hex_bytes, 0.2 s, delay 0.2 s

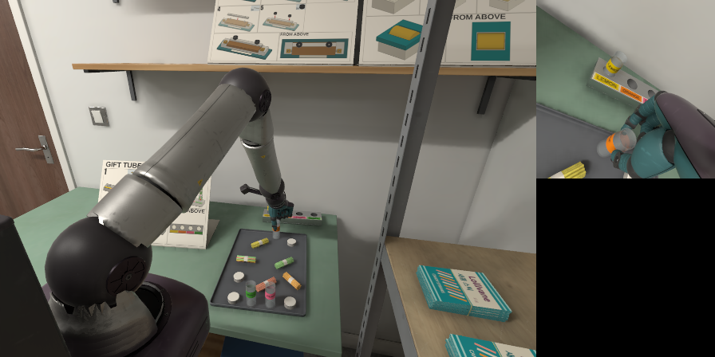R 35 551 843, -1 100 0, 33 0 95, 11, tips 15 29 124, 15 67 125, 6 44 67, -10 41 60, -21 40 54. Base. Camera 612, 0 40 92, 100 -1 0

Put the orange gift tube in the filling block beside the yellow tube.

8028CA6E6800800800FFF800800800800800800800800800800800800800800800800800800
